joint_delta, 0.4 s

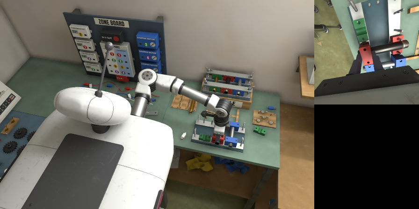R joints -9 103 95 112 81 80 -12, 555 -338 924, 1 -1 -100, 100 0 1, 29. Torso joints 645. Base. Camera -185 -329 2034, 60 24 -76, 29 -95 -8

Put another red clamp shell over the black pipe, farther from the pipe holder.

R501495507501508495498472
